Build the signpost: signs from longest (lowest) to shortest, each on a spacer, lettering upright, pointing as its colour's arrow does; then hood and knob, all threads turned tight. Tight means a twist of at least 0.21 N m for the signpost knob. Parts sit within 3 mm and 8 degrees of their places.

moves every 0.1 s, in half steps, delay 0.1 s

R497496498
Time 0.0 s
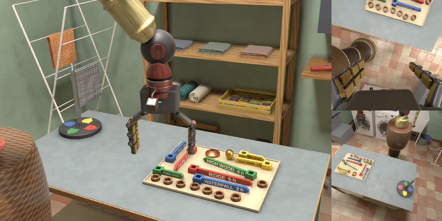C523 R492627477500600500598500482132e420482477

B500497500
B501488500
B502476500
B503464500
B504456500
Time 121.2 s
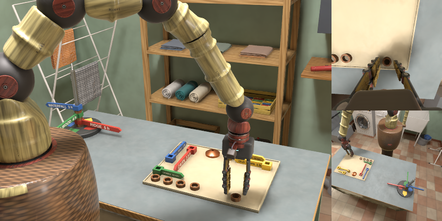C523 R550689523499600500593500463045e490536503

R497514498
hold
hold
R498496499500500500485
hold
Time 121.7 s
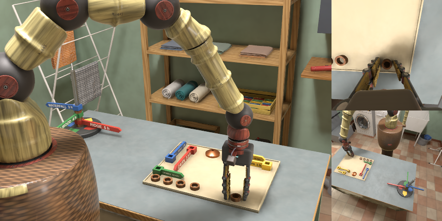C523 R549693523500600500593500463045e491539504

hold
hold
hold
hold
hold
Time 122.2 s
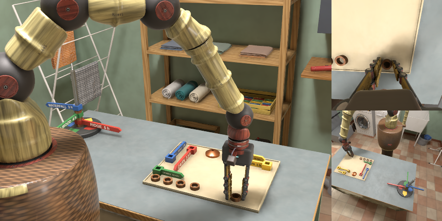C523 R550693523500600500593500463033e491539504

hold
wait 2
R497486498
R497472498
R496450500501498498500
R488432505500496500500
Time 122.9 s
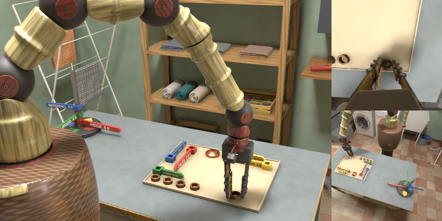C523 R549690523500600500593500463032e490537503

R471418513500494500500e466444503
R453412526500490500500e455438511
R429416540500482500500e442434517
R414420549500478500500
R399428555499476502500
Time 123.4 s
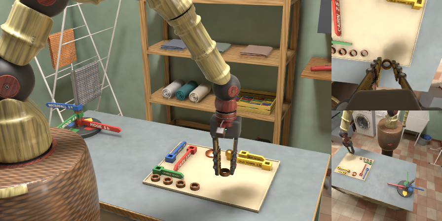C523 R538670529501600500596499473032e479520504

R397430558499474502500
R396432560501474503500
R395434562501474503500
R396434564501474503500
R395434569501474503500
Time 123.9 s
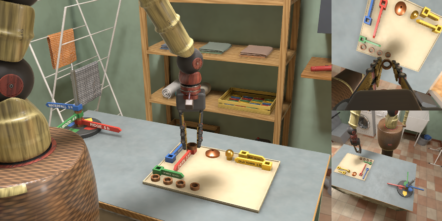C523 R512653545501600500600499495032e459503510

R398438573501474503500
R400440576501472503500
R402444582501472503500
R403446585501474503500
R404450590501474503500
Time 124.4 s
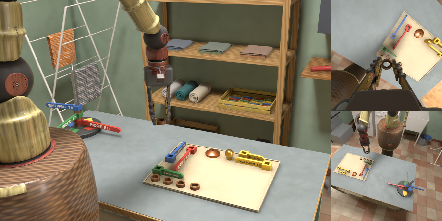C523 R487639564501600500598499518032e440492514

R405454593501474503500
R409456597502474501500
R409458597502474501500
R411458601502472501500
R411460601501472503500
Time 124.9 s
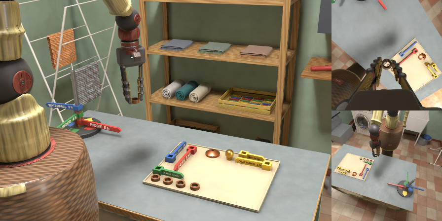C523 R463628588501600500592499540032e426487520

R413460602501474503500
R413460602501474503500
R413460602502474501500
R411462601502474501500
R412462599502474501500
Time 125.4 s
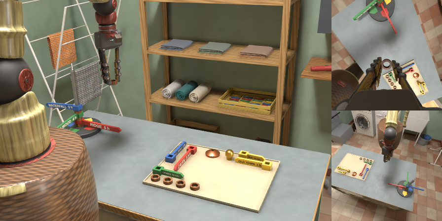C523 R441618615501600500580500560032e417489531

R414462600501474503500
R414462600501474503500
R414464600502474501500
R411468598502474501500
R409474597502474501500
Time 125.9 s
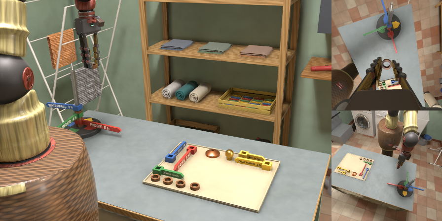C523 R419609641501600499564500577032e408495545

R408482595502474501500
R410490591503474502500
R414498584503478502500
R423502573502484501500
R438504554502488501500
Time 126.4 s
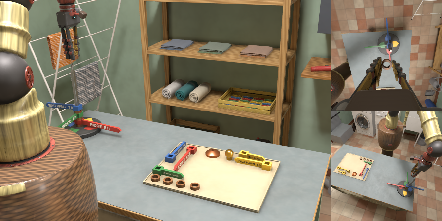C523 R395607665501600499546500589032e398508561

R456504539
R474502522
R487498511
hold
R501496498
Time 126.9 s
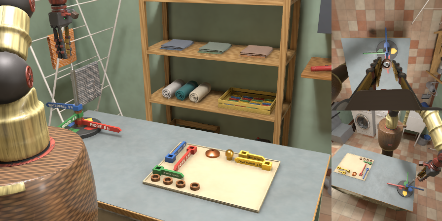C523 R386608673500600500543500590032e393518569

hold
hold
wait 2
R506496494
hold
hold
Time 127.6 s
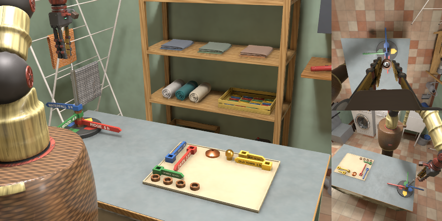C523 R386608673500600500543500590032e393519569

hold
hold
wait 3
R510502490
R520510486
R527524486
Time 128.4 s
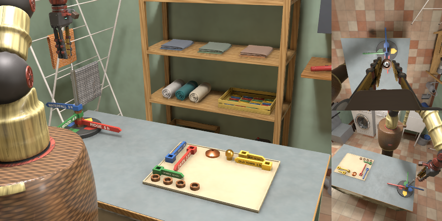C523 R387609673500600500543500590032e393518569

R527532486
R518538489
R506532494
R500526496
R500516496
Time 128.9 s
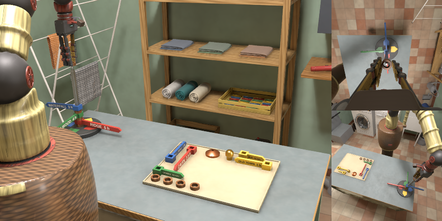C523 R391617671500600500543500590032e395519569

hold
hold
hold
hold
R501498498
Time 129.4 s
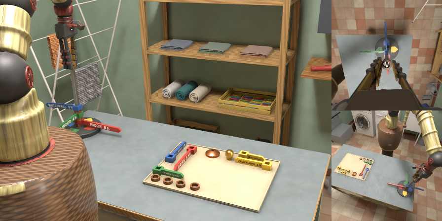C523 R391620671500600500543500590032e395520569

R501502498
R499504497
R500506496
R502508497
R503508495
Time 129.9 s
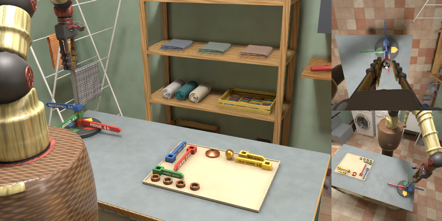C523 R391621671500600500543500590032e395521570

R502506497
hold
hold
hold
R503502495
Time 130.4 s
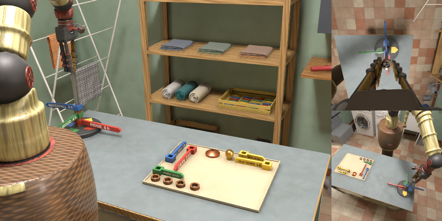C523 R391623671500600500543500590032e395521570

R503510495
R503524495503500506500
R505534496509500517500
R508542493512498530500
R509544492518498541500
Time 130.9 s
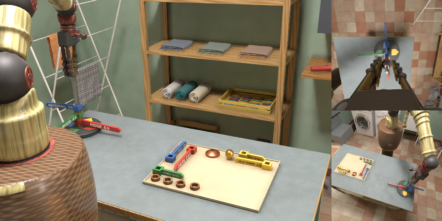C523 R391629671493600503542500591032e397522570

R509548492522500543500
R508554493521502540500
R506566494515502530500
R505580496508500518500
R502588497504500509500
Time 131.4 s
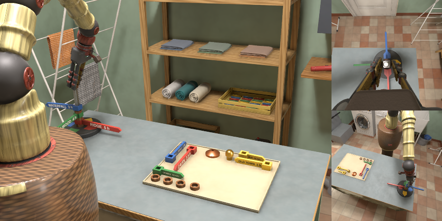C523 R393644670463591517542500591032e409525568

R501586498
R502566497
R503540495
R503514495
R500502496
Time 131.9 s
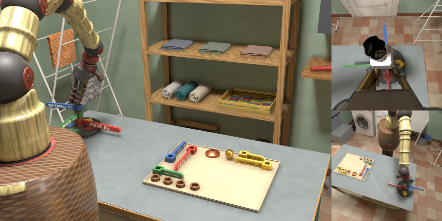C523 R393662670461590518542500591032e411537572

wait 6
R501496498
hold
hold
hold
R502498497
R502502497
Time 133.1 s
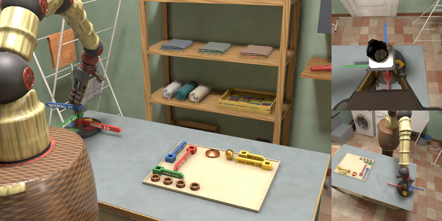C523 R393662670461590518542500591032e410538572

R502506497
R502508497
R500508496
R500508496
R500508496
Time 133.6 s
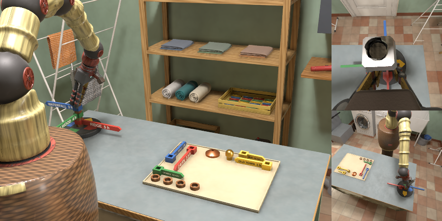C523 R393664670461590518542500591032e411539573

R502496497
R500496496
hold
hold
hold
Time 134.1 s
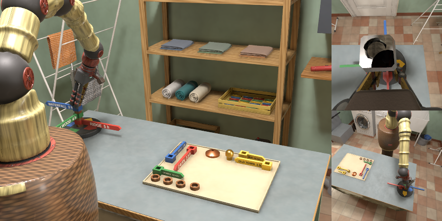C523 R393664670461590518542500591032e411539573

hold
R500496496500500500514
hold
hold
hold
hold
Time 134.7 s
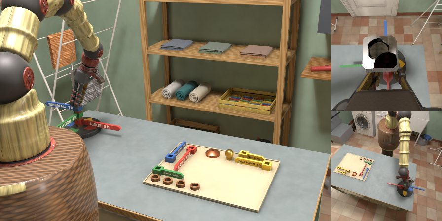C523 R393664670461590518542500591033e410539573

hold
hold
hold
hold
R510492494
R520486489
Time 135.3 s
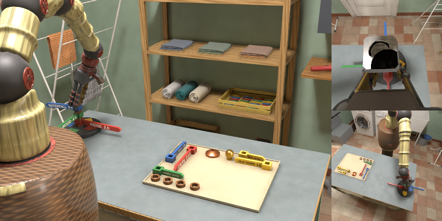C523 R393664670461590518542500591046e410539573

R536476482
R551470472500504500500
R570470459499512497500
R584476447498520496496
R596486438495532493500
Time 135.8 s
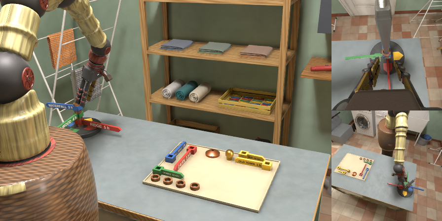C523 R405659664463591520547500588046e415532569

R601498429492542491494
R604508424488548489500
R606512420488552489493
R607514419488554489500
R607514419485556489497
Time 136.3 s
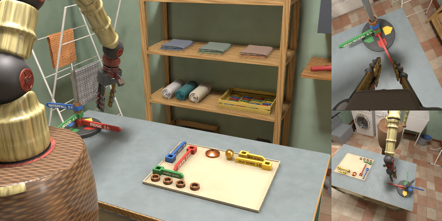C523 R431661645479594525578500563037e424521558

R607514419484556491500
R607514419484554491500
R606514416483554493500
R607514419484556495495
R607514419483556497500
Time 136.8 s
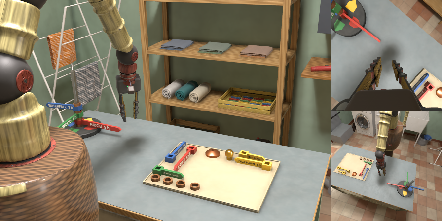C523 R458665625496598519598501520033e433515552

R605514418483554497496
R604514419482554499500
R604516419484552500500
R601520422486546501500
R593524427488538500497
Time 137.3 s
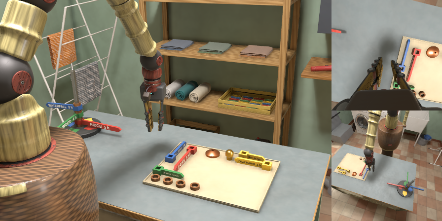C523 R485669604501600506596501473027e447517547

R584528435493528500500
R575532442495520501500
R563532451
R551530460498504499500
R532522472499502497500
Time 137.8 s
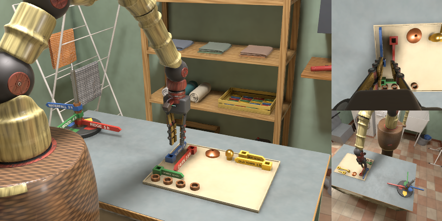C523 R505678590499600501590501456024e461525542

R520512482
hold
R502498497
hold
hold
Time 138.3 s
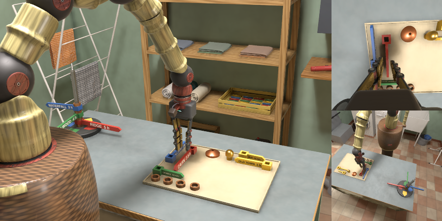C523 R509681586500600500589500455024e465528541

hold
hold
R496496500
hold
R496496500
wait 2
R498502496
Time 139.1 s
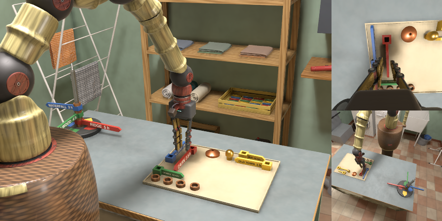C523 R509681587500600500589500455024e465528541

R498512496
R497528494
R499540495500502500500
R497544494
R498540496
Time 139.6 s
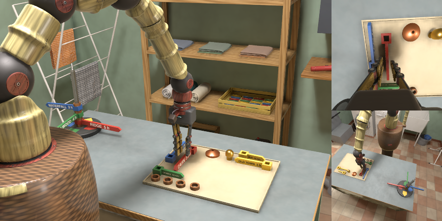C523 R509688586500600500589500454024e466532542

R498526499
R497512498
R498502499
hold
hold
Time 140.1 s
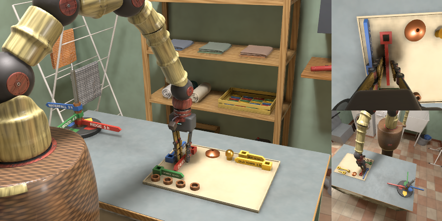C523 R509693586500600500589500454024e468537543

R498496499500500500476
hold
hold
hold
hold
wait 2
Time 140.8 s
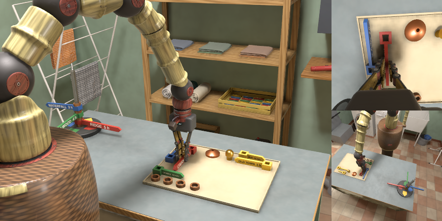C523 R509693586500600500589500454010e468537543

hold
hold
hold
hold
hold
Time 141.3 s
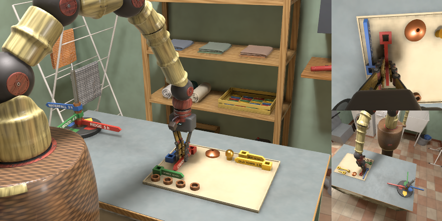C523 R509693586500600500589500454009e468537543

R498486499
R497472498
R496452500
R490438501500498500500
R481420510500492500500
R464410518500484500500
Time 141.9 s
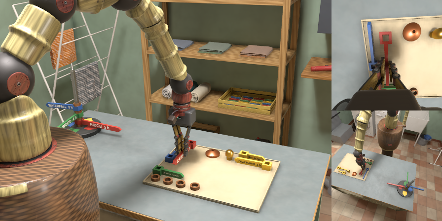C523 R509686586500600500589500455009e465531542

R444406532500478500500
R429410542499472502500
R418414550499466502500
R412416553499462502500
R407418553500462500500
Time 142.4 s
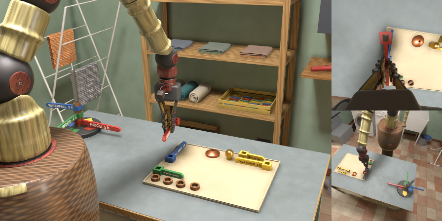C523 R494663595500600500597500474009e452514541

R407418553499462502500
R407418553499462502500
R408418555499462502500
R407420557499464502500
R405422556501462503500
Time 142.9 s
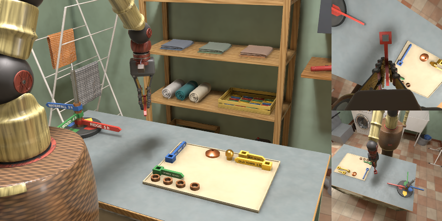C523 R471643609501600500600499507009e435501542

R404424558502462501500
R402428557502462501500
R400432560499462502500
R399436559499462502500
R398442561499462502500
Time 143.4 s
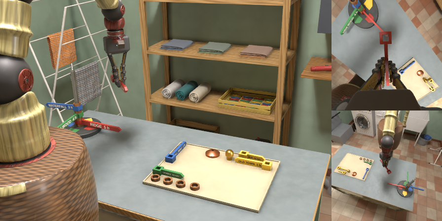C523 R447625624501600500592499540009e421494542

R397448563502462501500
R394454563502462501500
R394458563501464503500
R394466563501464503500
R393474565501462503500
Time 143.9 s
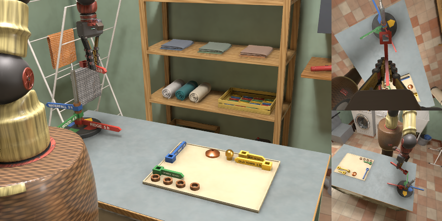C523 R420612641501600500573500568009e408495548

R393482565502462501500
R395490562502464501500
R402498557502470501500
R416502549502478501500
R437504537502486501500
